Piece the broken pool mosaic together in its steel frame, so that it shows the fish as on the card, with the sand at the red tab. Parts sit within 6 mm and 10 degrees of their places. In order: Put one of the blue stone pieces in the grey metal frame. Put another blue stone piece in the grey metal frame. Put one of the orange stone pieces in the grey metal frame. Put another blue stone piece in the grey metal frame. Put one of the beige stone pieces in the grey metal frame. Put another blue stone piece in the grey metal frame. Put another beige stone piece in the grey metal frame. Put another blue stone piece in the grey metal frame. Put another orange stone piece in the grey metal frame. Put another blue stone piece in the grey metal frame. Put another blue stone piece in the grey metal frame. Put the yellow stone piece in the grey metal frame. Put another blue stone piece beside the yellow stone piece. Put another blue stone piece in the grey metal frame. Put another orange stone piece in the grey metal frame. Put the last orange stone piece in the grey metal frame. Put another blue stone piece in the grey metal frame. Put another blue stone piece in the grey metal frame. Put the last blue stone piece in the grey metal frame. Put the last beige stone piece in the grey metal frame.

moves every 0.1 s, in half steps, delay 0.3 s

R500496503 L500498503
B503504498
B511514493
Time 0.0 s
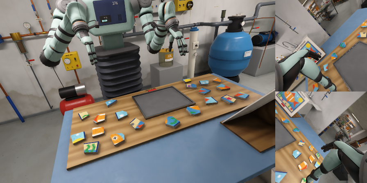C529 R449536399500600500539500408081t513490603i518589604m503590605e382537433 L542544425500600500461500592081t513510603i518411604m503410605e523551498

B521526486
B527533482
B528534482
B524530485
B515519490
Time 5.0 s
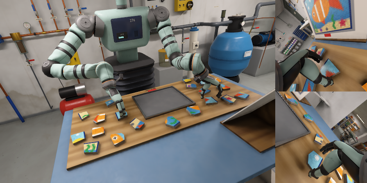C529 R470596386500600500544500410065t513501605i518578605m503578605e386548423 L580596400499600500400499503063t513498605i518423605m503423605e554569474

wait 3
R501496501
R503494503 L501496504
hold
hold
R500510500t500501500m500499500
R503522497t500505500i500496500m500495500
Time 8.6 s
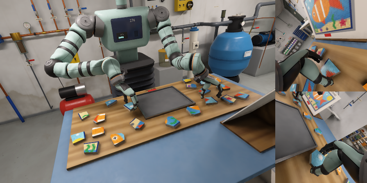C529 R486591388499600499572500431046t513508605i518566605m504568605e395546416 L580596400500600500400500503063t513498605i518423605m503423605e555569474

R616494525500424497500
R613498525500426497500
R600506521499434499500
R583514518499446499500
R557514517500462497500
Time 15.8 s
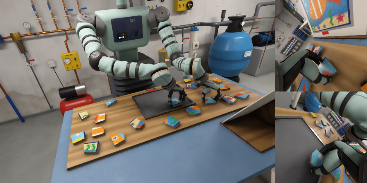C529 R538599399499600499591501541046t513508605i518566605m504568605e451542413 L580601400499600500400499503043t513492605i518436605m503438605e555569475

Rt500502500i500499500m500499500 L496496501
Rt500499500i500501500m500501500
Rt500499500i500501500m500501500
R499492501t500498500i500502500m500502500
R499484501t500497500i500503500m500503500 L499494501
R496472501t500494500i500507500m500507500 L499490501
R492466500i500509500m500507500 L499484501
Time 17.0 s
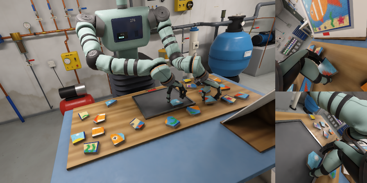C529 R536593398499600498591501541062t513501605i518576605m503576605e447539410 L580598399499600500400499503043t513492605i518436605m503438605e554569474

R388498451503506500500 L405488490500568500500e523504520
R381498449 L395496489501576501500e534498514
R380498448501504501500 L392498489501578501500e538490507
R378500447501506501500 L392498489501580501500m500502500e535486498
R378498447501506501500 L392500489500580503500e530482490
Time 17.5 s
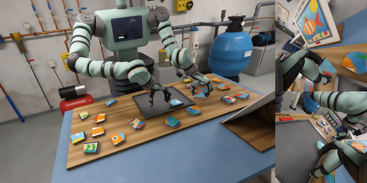C529 R513590388500600499593500537063t513501605i518577605m503577605e426540406 L564590398501600499409501541043t513492605i518436605m503438605e556570478

R380498448500506500500 L401510492500572503500e525480486
R380498448500504500500 L414516493500562503500
R385496451501504501500 L438516495500546503500
R395498455501504501500 L465512496500528503500
R415510463499504501500 L486506500500514503500
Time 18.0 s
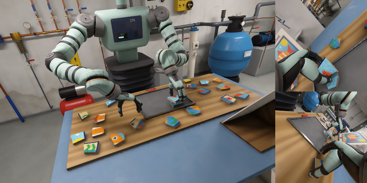C529 R479590373501600500595499532063t513501605i518577605m503577605e402537409 L534591394501600500460501592043t513492605i518436605m503438606e564567477

R435520472499504501500 L497502503
R455518483
R475512492
R489506497
hold
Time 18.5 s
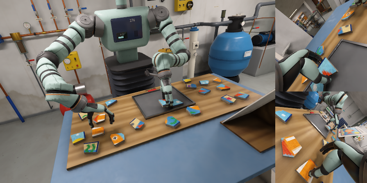C529 R452593361501600500596499529063t513501605i518577605m503577605e392536412 L525595393501600500484500599043t513492605i518436605m503438606e565565475

hold
R501496501
hold
hold
hold
hold
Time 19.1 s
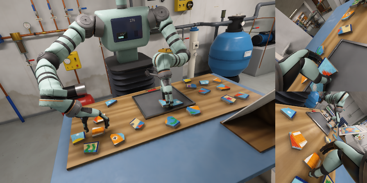C529 R448596360500600500596500529063t513501605i518577605m503577605e392537412 L525595393500600500484500599043t513492605i518436605m503438606e565565476

hold
R504496504 L503496503
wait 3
R503510503t500504500i500495500m500495500 L504498499503500497500
R506522503 L507500496504502496500
R504520501i500495500m500495500 L504504499503502497500
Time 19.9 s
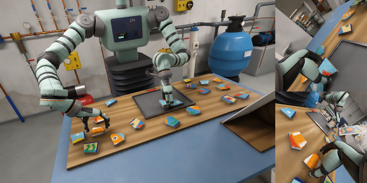C529 R449596360500600500596500529063t513501605i518577605m503577605e392537412 L525595393500600500484500599043t513492605i518436605m503438606e565565476

R501514501499502501500t500503500i500495500m500495500 L501506501
R500506503t500503500i500495500m500495500 L501506504496500499500
R501500504500500500500t500504500i500495500m500495500 L503506506490500499500
R501498504i500495500m500495500 L503506506490500499500
Rt500499500i500495500m500495500 L503504506490500499500
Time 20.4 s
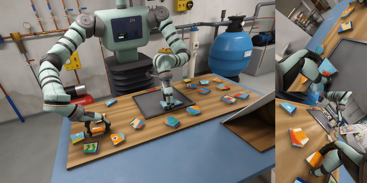C529 R449601359500600500596500528052t513505605i518570605m504570605e394539412 L526597392502600502484499599043t513492605i518436605m503438606e565564474

Ri500495500m500499500 L503502503493500499500
Rt500502500i500499500
Rt500508500i500499500m500499500
hold
Ri500498500
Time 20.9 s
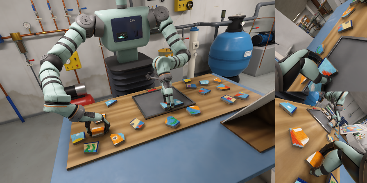C529 R450601360500600500596500528047t513505605i518564605m504565606e395539413 L526599393504600494485506599043t513492605i518436605m503438606e566566478

Rm500497499
Ri500497499 L503498503t500495500i500502500
Lt500498500i500501500m500501500
R503496503 Lt500501500i500499500m500499500
R503490503 Lt500502500i500499500m500498500
R501484504 L500496503t500502500i500498500m500497500
R501474504e494484494 L500490503t500503500i500497500m500497500
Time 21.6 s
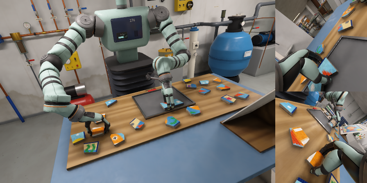C529 R449601360500600500596500528045t513508605i518565605m504565605e395539413 L526599393504600494485506599043t513493605i518435605m503438606e566566478

R504464504500498500500 L501484501t500505500i500492500m500493500
R513458513500492500500 L503474503t500509500i500488500m500485500
R524458521500484500500 L504466507500504500500t500506500m500487500
R538470532500476500500 L514468514500512500500t500502500
R552484544500468500500 L527474524501522501500t500498500
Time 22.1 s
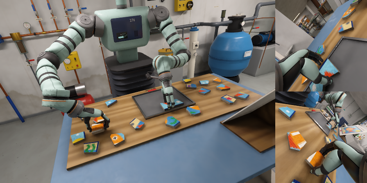C529 R450595360500600500596500529045t513508605i518565605m503565605e393536412 L527597393504600494485506599054t513497605i518430605m503432606e566565477

R567492555500458500500 L544484538503538500500
R578496563500450500500 L560492551506552500500
R585496568500446500500 L572498563507564501500
R588496570501444501500 L584500575508574503500
R588496573501442501500 L589498578508578503500
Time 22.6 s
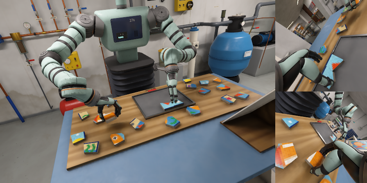C529 R464590371500600499582500557045t513508605i518565605m503565605e397535409 L534591399503600495508505600066t513500605i518422605m503421606e577562482

R588496573501442499500 L591496579506580503500
R586496572501442499500 L591496579503580503500
R584496572500444500500 L589496578503580503500e527460541
R585496570500444500500 L589496578501582501500e516474527
R585496570500444500500 L586496578501582501500
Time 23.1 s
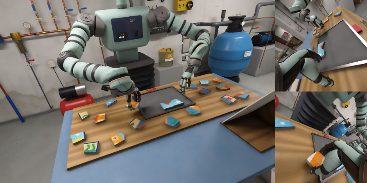C529 R489591391500600500539500592045t513508605i518565605m503565605e419538405 L557591420501600499572500570066t513500605i518422605m503421606e601542500

R578496566499448499500 L582496576503576500500
R568498559499454499500 L577500570503570500500
R554506548500462500500 L564510558503560500500
R541516538500472500500 L548520545503548500500
R527516524499482499500 L531518531501532499500
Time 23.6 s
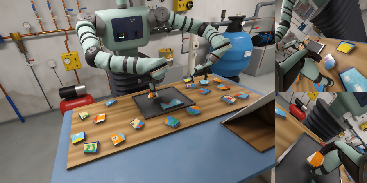C529 R513591409500600500487500599045t513508605i518565605m503565605e448536409 L582591440500600499600500502066t513500605i518422605m503421606e607533509

R514510514499488499500 L517512520501520499500
R506504508 L507506510
L500502503
hold
hold
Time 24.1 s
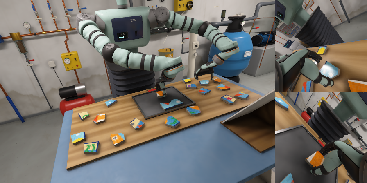C529 R522595417500600500467500594045t513508605i518565605m503565605e466536418 L592595450499600500595501469066t513500605i518422605m503421606e607532509

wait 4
R496498501
R493498501 L494496500
R493496501
R494496500 L496496501
hold
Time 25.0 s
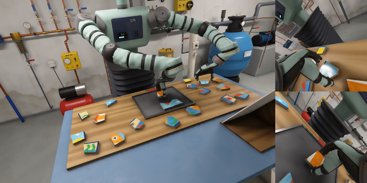C529 R522595417500600500467500594045t513508605i518565605m503565605e466536418 L592596450499600500595501469066t513500605i518422605m503421606e607532508

hold
R493498507499500499500 L497510500i500502500m500501500
R490500510499498499500 L494522497t500497500i500506500m500505500
R490506507 L494520497500502497500
R494510503 L497512500t500497500i500506500m500505500
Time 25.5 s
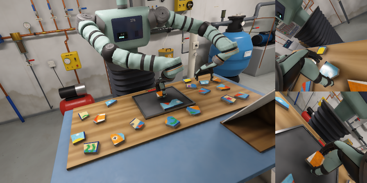C529 R522595417500600500467500594045t513508605i518565605m503565605e465536418 L592596449499600500595501469066t513500605i518422605m503421606e607532508

R496510501 L499506501t500497500i500505500m500505500
R497508503 Lt500497500i500505500m500505500
R497506503 Lt500497500i500505500m500505500
R499506501 Lt500497500i500501500m500505500
Lt500497500i500499500m500506500
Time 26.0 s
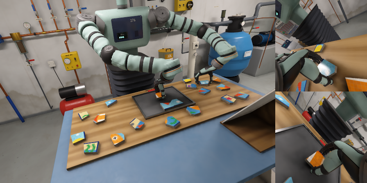C529 R520598418500600499466501594045t513508605i518565605m503565605e464538418 L591601449500600500595500468056t513497605i518429605m503427606e606535507

R496498501 Lt500502500m500506500
R496498501 Lm500506500
Lt500497500i500503500m500501499
Lt500492500i500504500
hold
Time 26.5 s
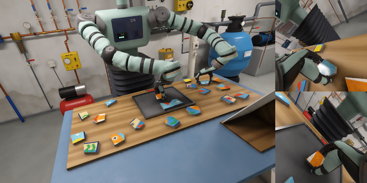C529 R521600418500600499466501594045t513508605i518565605m503565605e465539419 L592601449500600500595500468049t513494605i518431605m503434606e606535507

Rt500504500i500498500m500498500 Lt500494500i500503500m500501500
Rt500501500i500499500m500499500 Lm500503500
Rt500499500i500501500m500501500 L497496500i500504500
Rt500499500i500501500m500501500 L496492499
Rt500498500i500502500m500502500 L496484501
R496490501t500497500i500503500m500503500 L496472501500498500500
R496484501t500495500i500507500m500507500 L496464499500496500500
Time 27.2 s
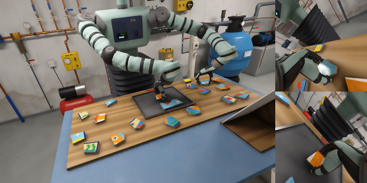C529 R521600418500600499466501594046t513507605i518565605m503566605e465539419 L591601449500600500595500468047t513493605i518433605m503435606e606535507

R497474500t500496500i500508500m500508500 L489458492500488500500
R496466499500502500500t500499500 L480460483500476500500
R489462489500510500500t500501500 L472472472500462500500
R482466476500518500500 L465486462499450501500
R472478460500526500500 L455494452499436501500
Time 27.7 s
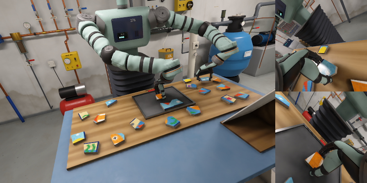C529 R520597418500600499466501594057t513502605i518572605m503572605e464538418 L590594448501600500596500472047t513494605i518433606m503435606e607531508

R463492446501536499500 L446496444500426500500
R456498436501544499500 L443496441500422500500
R453498428503548500500e446494475 L442496439497420500500
R450498425501550501500e446492478 L442498439497418500500
R450496425500550500500e446496483 L440498441497418500500
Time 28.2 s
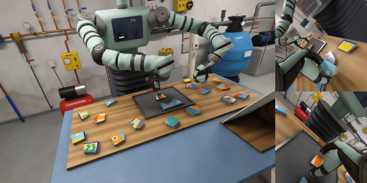C529 R515591409500600499487501599060t513503605i518575605m503575605e454536411 L580591436501600501597499524047t513494605i518433606m503435606e607533509

R450496425499550499500 L440496441497418500500e480534466
R450498425500552500500 L439494439497420500500e469554455
R452498427500550500500 L443496441497422500500e456562445
R455498429499546499500 L449498444496428499500e447564439
R460510441499540499500 L456504453497440497500e443558444
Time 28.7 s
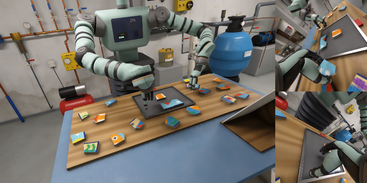C529 R502590388500600500534500594060t513503605i518575605m503575605e438534405 L564591419500600502552498585047t513494605i518433606m503435606e605537504

R467520453499532501500 L465514465499452499500
R479518470499522501500 L476514476499468499500
R489512486499514499500 L486512489499480499500
R494504494 L494508497499490499500
hold
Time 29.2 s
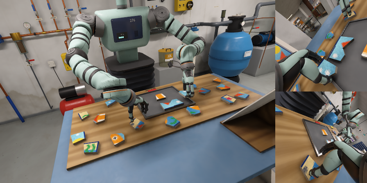C529 R490593369500600500569500572059t513503605i518575605m503575605e430534404 L552593405499600501493499600047t513494605i518433606m503435606e591553490

R499498504
hold
hold
hold
R500496503
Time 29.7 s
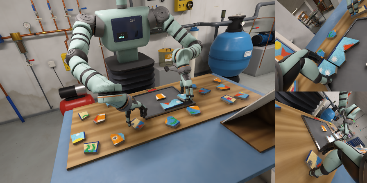C529 R489596367501600500573500568059t513503605i518575605m503575605e429535404 L550595403500600500484500599047t513494605i518433606m503435606e587556488

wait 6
R500496503
hold
hold
R499498504
R499500504t500501500i500496501m500497500
R500510503t500503500i500494501m500495500 L499498499499500501500
R501520501499500501500i500494500m500495500 L499500496497502503500
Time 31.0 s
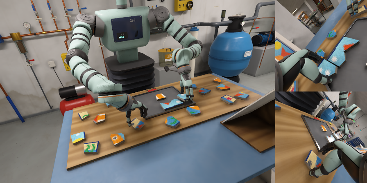C529 R489596367501600500573500568059t513503605i518575605m503575605e430535404 L550595403500600500484500599047t513494605i518433606m503435606e588556488

R500518503t500503500m500495500 L500504497
R497512503t500503500i500496500m500495500 L500508500
R497506503500500500500t500503500i500495500m500495500 L500508503496500499500
R500502503t500503500i500495500m500495500 L500506503493500499500
Rt500504500i500495500m500495500 L500506503490500499500
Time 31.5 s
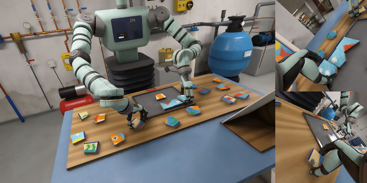C529 R489600367500600500573500568050t513506605i518568605m503569605e432537405 L550596402499600499485501599047t513494605i518433606m503435606e587556489

Ri500495500m500495500 L500506503490500499500
R497496503t500501500i500499500m500499500 L499502501493500499500
Rt500505499i500497499m500499499
Ri500498499
Rt500507499i500496499m500498499 L500498503
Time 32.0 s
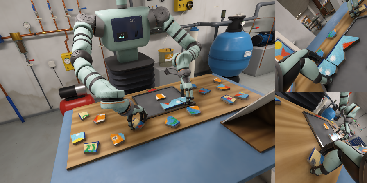C529 R490601367500600500573500568042t513508605i518563606m503564606e434537406 L550599402500600492485508599047t513494605i518433606m503435606e587558492

Rm500497500
Rt500506500
Lt500496500i499502500m500501500
R499496504 Lt500499500i500501500
R500494506 Lt500501500i500499500m500499500
R499490504 Lt500502500i500499500
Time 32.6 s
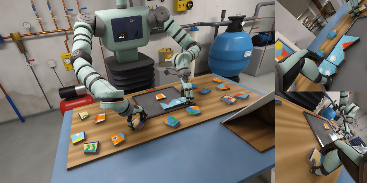C529 R489601367500600500573500568042t513509604i518563605m503564605e434537406 L550599402500600491485509598047t513494605i518433606m503435605e587558492

R500484503 Lt500502500i500498500m500497500
R500474506 L499492501t500503500i500497500m500497500
R501464510500502500500 L499484501t500504500i500493500m500492500
R510458530500508500500 L501474501t500503500m500491500
R521458555500514500500 L506466506500496500500t499500500
